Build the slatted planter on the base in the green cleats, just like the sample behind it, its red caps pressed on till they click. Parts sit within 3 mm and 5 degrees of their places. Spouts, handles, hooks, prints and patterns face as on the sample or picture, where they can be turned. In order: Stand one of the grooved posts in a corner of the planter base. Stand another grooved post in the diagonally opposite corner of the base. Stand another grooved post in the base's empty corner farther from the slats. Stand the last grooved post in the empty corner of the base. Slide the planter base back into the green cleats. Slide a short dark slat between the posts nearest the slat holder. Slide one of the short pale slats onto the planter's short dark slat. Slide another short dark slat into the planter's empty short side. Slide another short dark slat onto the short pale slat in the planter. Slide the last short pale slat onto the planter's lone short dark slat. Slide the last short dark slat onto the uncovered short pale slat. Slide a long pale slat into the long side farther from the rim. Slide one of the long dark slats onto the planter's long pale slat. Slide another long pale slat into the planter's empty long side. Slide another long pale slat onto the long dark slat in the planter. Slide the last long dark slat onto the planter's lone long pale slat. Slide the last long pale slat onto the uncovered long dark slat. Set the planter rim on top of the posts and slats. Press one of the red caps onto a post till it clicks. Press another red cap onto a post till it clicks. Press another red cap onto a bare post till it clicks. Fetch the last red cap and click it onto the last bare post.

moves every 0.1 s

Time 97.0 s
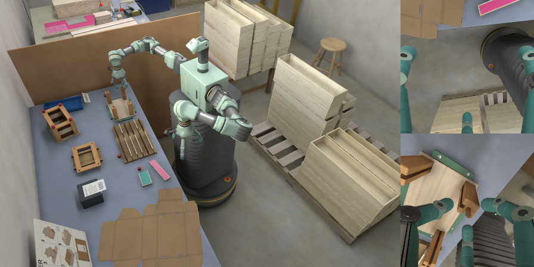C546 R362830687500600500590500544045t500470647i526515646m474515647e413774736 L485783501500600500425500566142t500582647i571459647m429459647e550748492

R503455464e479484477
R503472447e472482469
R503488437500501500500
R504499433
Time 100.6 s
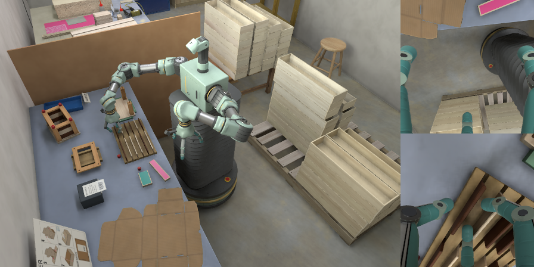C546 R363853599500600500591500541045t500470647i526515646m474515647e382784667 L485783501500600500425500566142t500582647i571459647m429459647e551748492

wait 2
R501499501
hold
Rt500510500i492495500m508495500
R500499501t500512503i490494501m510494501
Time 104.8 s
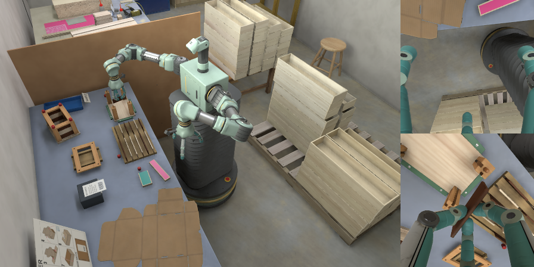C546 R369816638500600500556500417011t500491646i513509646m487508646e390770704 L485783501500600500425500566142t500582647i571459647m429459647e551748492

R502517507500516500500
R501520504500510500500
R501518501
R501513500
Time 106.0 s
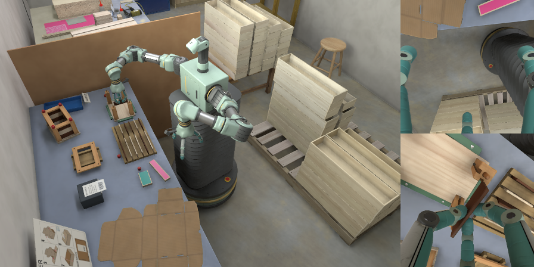C546 R369825639500600500542500409011t500491646i513509646m487508646e391775706 L485783501500600500425500566142t500582647i571459647m429459647e551748492

R501501500502499497500
R501503500503499494500
R500504500504499494500
R500504500503499495500
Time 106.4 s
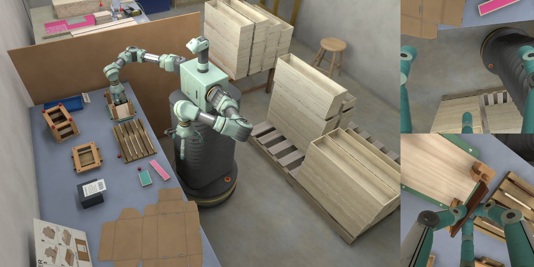C546 R369826639505600503543501410011t500491646i513509646m487508646e390775704 L485783501500600500425500566142t500582647i571459647m429459647e551748492

R499504500
R499504500
R499503500499500501500
R500502500499500502500
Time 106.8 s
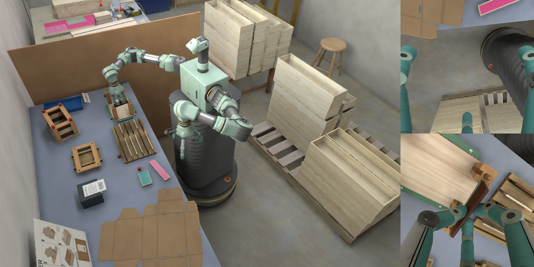C546 R369827639507600504544501410011t500491646i513509646m487508646e389775703 L485783501500600500425500566142t500582647i571459647m429459647e551748492

R501501500498500504500
R502502501497500505500
R503503502497500506500
R503506502497500505500
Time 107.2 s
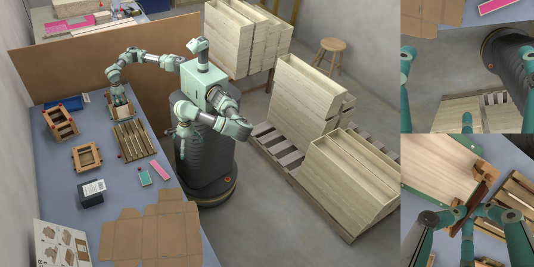C546 R369828639502600502544501410011t500492646i513509646m487508646e390777705 L485783501500600500425500566142t500582647i571459647m429459647e551748492

R503512502
R502518501500500502500
R501527501
R501533500502500501500
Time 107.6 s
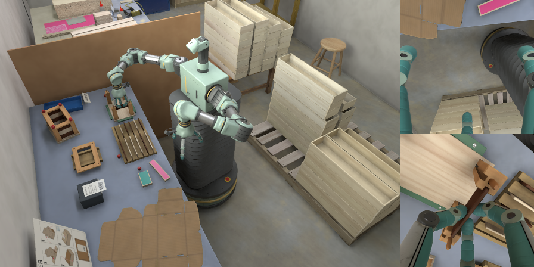C546 R369834639498600501544502410011t500492646i513509646m487508646e391779706 L485783501500600500425500566142t500582647i571459647m429459647e551748492

R502537500502500501500
R502536500503500502500
R501531500
R501525500
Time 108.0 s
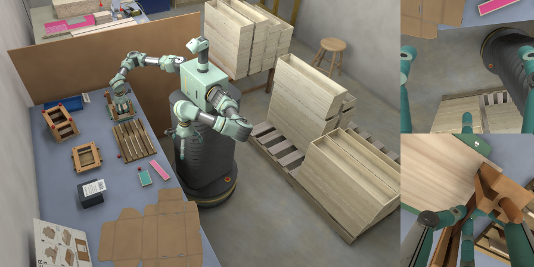C546 R370847639497600504544505410011t500491646i513509646m487508646e391785705 L485783501500600500425500566142t500582647i571459647m429459647e551748492

R501518500
R501512501
hold
hold
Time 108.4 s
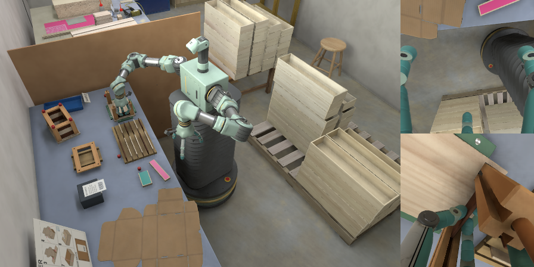C546 R370852639497600504544505410011t500492646i513509646m487508646e391788704 L485783501500600500425500566142t500582647i571459647m429459647e551748492

hold
R501500501t500490500i510506500m490506500
Rt500489497i508505498m492505498
Rt500489497i508505498m492505498
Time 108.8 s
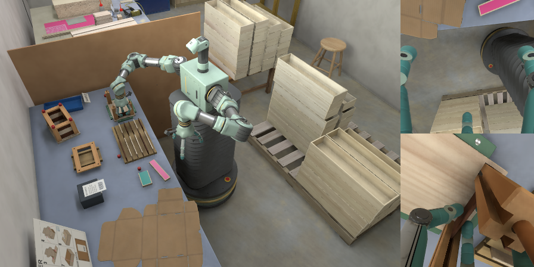C546 R370853639497600504544505410026t500483644i519512644m481512645e391788705 L485783501500600500425500566142t500582647i571459647m429459647e551748492

Rt500485499i508504500m492505500
Rt500490502i504501502m496502502
Rt500495503i501500502m498500502
Ri499499502m501499501
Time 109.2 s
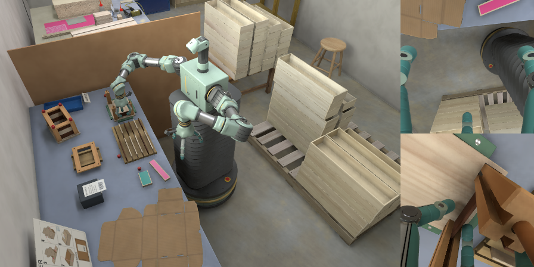C546 R370853639497600504544505410040t500472646i524514646m476514646e391788705 L485783501500600500425500566142t500582647i571459647m429459647e551748492

hold
hold
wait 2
R501488500
R501477500
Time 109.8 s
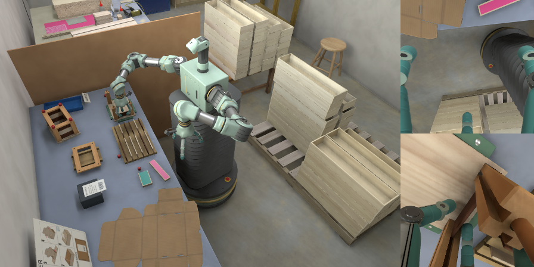C546 R370851639497600504544505410038t500473646i523514647m477513646e391788705 L485783501500600500425500566142t500582647i571459647m429459647e551748492

R500460500
R501450500e497474499
R501447500501498500500
R501452500501495500500
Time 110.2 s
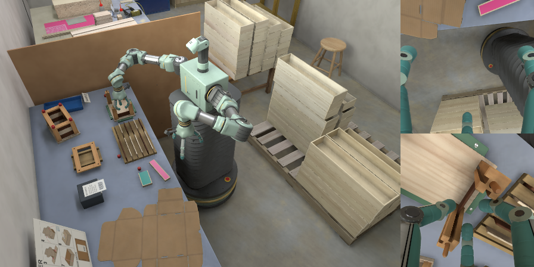C546 R370835639496600504545506411038t500473646i523514647m477513646e390780705 L485783501500600500425500566142t500582647i571459647m429459647e551748492

R501462499501488499500
R501470497500482499500
R501478494500478499500
R502485491500477499500
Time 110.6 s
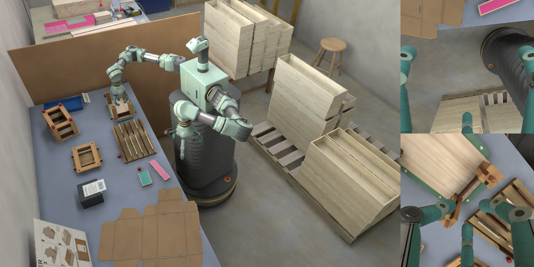C546 R370826638497600504559505420038t500473646i523514647m477513646e390774704 L485783501500600500425500566142t500582647i571459647m429459647e551748492

R502491487501476499500
R502497483501476499500
R502503480500476500500
R502509477500476499500
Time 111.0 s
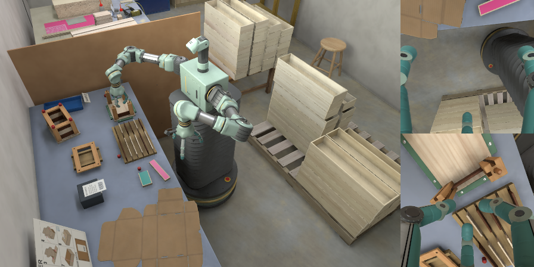C546 R370825632496600504582505443038t500473646i523514647m477513646e388772699 L485783501500600500425500566142t500582647i571459647m429459647e551748492

R503512475500477499500
R503514473500477499500
R503515473499477499500
R503515473499476499500
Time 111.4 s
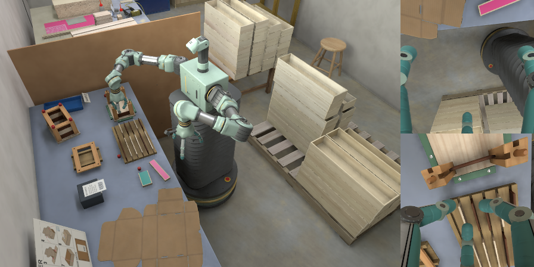C546 R370830622497600503595503468038t500473646i523514647m477513646e385773691 L485783501500600500425500566142t500582647i571459647m429459647e551748492

R502515474499476499500
R502515473500476499500
R502515474500477499500
R503515473499477499500
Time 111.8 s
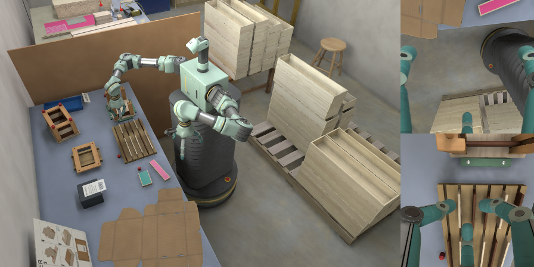C546 R371835614498600502600502492038t500473646i523514647m477513646e383775682 L485783501500600500425500566142t500582647i571459647m429459647e551748492

R503515474499477499500
R503515475499476499500
R502516480499476499500
R501516484499477499500
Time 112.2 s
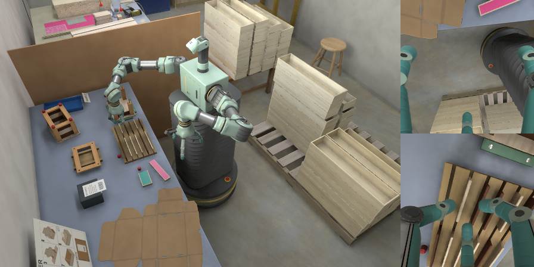C546 R371842604499600501597500524038t500473646i523514647m477513646e382778674 L485783501500600500425500566142t500582647i571459647m429459647e551748492

R501516490499480499500
R501514495499483500500
R501513499500489500500
R501510501
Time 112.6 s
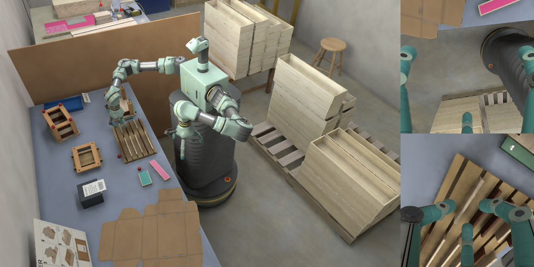C546 R371847602500600500591500542038t500473646i523514647m477513646e382780672 L485783501500600500425500566142t500582647i571459647m429459647e551748492

R500506501
hold
hold
hold
R501504501
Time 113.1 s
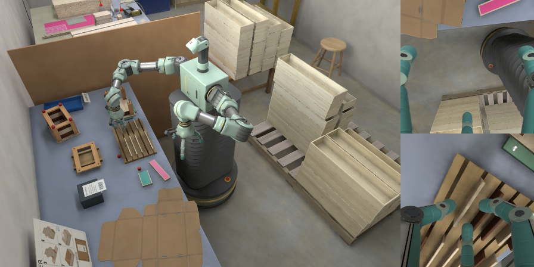C546 R371848602500600500591500542038t500473646i523514647m477513646e382781671 L485783501500600500425500566142t500582647i571459647m429459647e551748492

R501510501
R501515501
R501514501
R501509501
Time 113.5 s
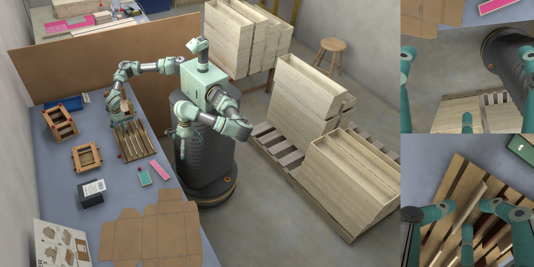C546 R371853602500600500591500542038t500473646i523514647m477513646e383783671 L485783501500600500425500566142t500582647i571459647m429459647e551748492

hold
hold
hold
Rt500510500i492495500m509495501
Rt500512502i490494500m510494501
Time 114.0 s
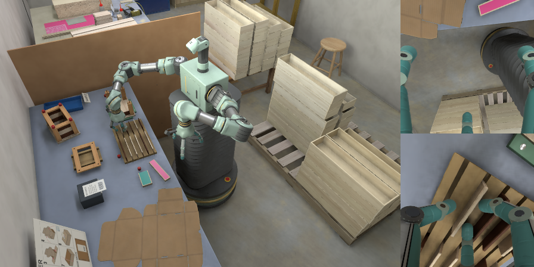C546 R371854602500600500591500542037t500474646i523514647m477513646e383784671 L485783501500600500425500566142t500582647i571459647m429459647e551748492

Rt500513501
Rt500511500
hold
Rt500505499
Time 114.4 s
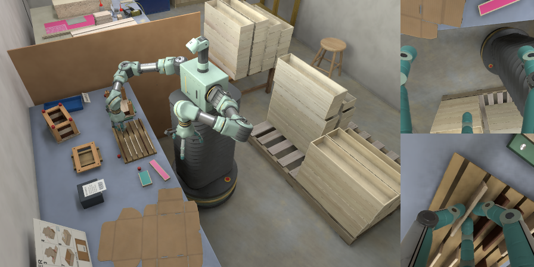C546 R371854602500600500591500542013t500489648i514508647m486508647e383784671 L485783501500600500425500566142t500582647i571459647m429459647e551748492

Rt500507498m501499499
Rt500508496i499498499m501498498
Rt500509495i498497499m501497498
Rt500509494i498495499m501495498
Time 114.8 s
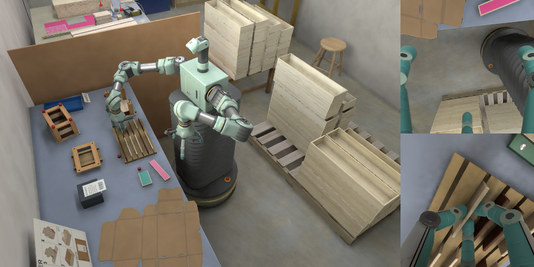C546 R371854602500600500591500542012t500492647i514510647m486510647e383784671 L485783501500600500425500566142t500582647i571459647m429459647e551748492

Rt500509494i498493499m501494498
Ri498492498m501492498
hold
R500497501
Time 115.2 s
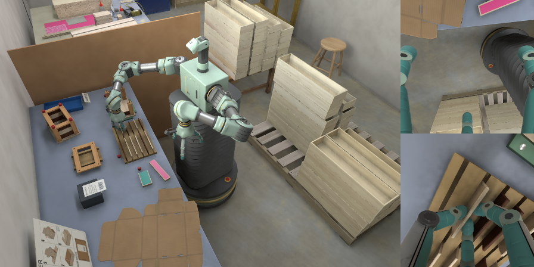C546 R371854602500600500591500542011t500492646i513509647m486508646e383784671 L485783501500600500425500566142t500582647i571459647m429459647e551748492

R500489501
R500479501499502500500
R500471502499507500500
R500469504500514500500
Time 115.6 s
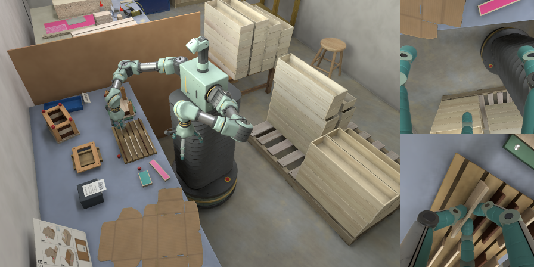C546 R371850602500600500591500541011t500491646i513508647m486508646e382781672 L485783501500600500425500566142t500582647i571459647m429459647e551748492

R500471508500519500500
R500473512501522500500
R500476518500523500500
R499477521500524500500
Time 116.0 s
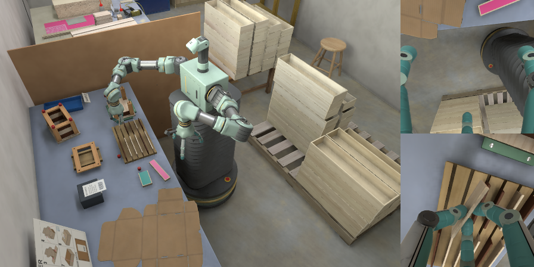C546 R371839605500600500599500517011t500491646i513508647m486508646e382777675 L485783501500600500425500566142t500582647i571459647m429459647e551748492

R499479525500524500500
R499480525500524499500
R499480525500524500500
R499480525500524500500
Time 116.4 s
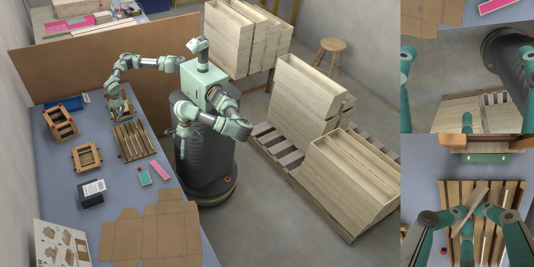C546 R371832614500600500599500488011t500491646i513508647m486508646e383775683 L485783501500600500425500566142t500582647i571459647m429459647e551748492

R499480526501523500500
R499480526501523500500
R499480525500523500500
R499480525500524500500
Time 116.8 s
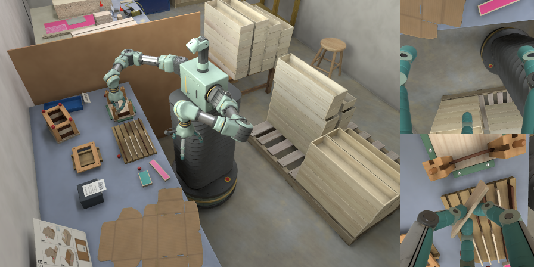C546 R370826622500600501592500461011t500491646i513508647m486508646e385772691 L485783501500600500425500566142t500582647i571459647m429459647e551748492

R499481525500524500500
R499481525500523500500
R499480525500523500500
R499481525500523500500
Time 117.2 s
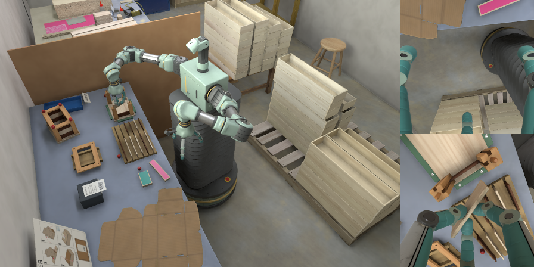C546 R370820631500600500577500437011t500491646i513508647m486508646e388770698 L485783501500600500425500566142t500582647i571459647m429459647e551748492

R499485523501524500500
R500491520501524500500
R500500514501523500500
R500509510500522500500
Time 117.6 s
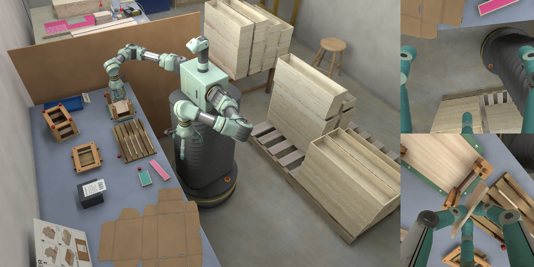C546 R370816638500600501556501417011t500491646i513508647m486508646e390770703 L485783501500600500425500566142t500582647i571459647m429459647e551748492

R500517506500517500500
R501520503500510500500
R501517501500504500500
R501513501
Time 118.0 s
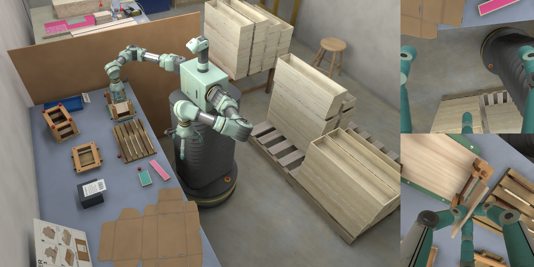C546 R369822639500600501543501410011t500491646i513508647m486508646e390774705 L485783501500600500425500566142t500582647i571459647m429459647e551748492

hold
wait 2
R501499500
hold
hold
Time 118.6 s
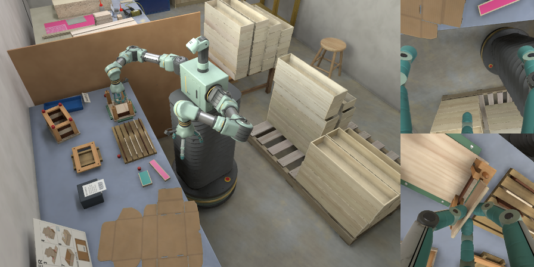C546 R369824639500600501543501410011t500491646i513508647m486508646e390775705 L485783501500600500425500566142t500582647i571459647m429459647e551748492

R500499501497500497500
R499500502496500494500
R499501502497500491500
R499503501501500490500
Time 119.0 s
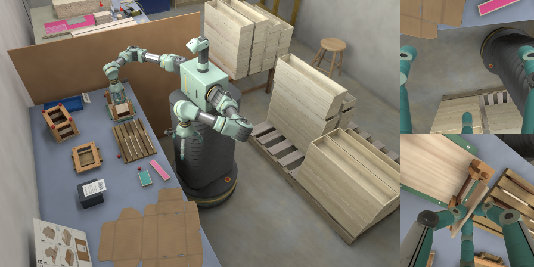C546 R369825639507600498543495410011t500491646i513508647m486508646e391775706 L485783501500600500425500566142t500582647i571459647m429459647e551748492

R500503500503500492500
R500504499503500495500
R500503499501500497500
R499503499
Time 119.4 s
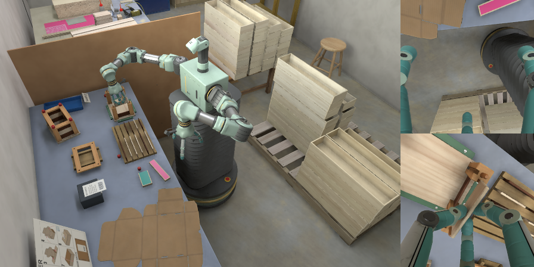C546 R369827639514599500542494410011t500491646i513508647m486508646e389775703 L485783501500600500425500566142t500582647i571459647m429459647e551748492

R499502500500500500500
R499502501499500502500
R501502501498500504500
R502502501497500506500
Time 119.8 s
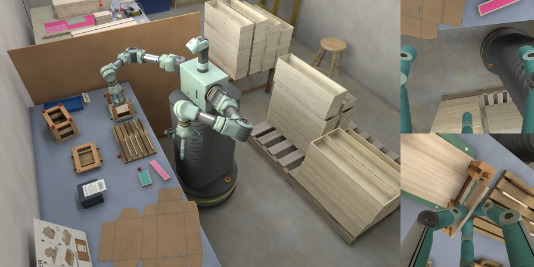C546 R369828639512599499542494410011t500491646i513508647m486508646e390776703 L485783501500600500425500566142t500582647i571459647m429459647e551748492

R504503501497500506500
R504506502498500505500
R503511502499500503500
R502517502500500502500
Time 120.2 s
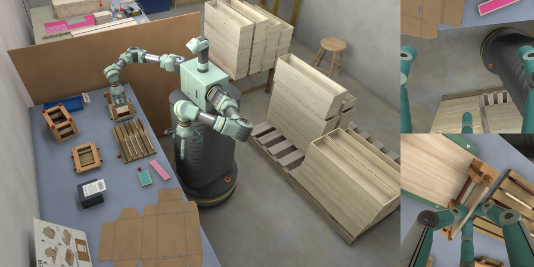C546 R369830639507600497543495410011t500491646i513508647m486508646e391778706 L485783501500600500425500566142t500582647i571459647m429459647e551748492

R501523500501500502500
R501528500503500502500
R501527499
R502523500503500501500
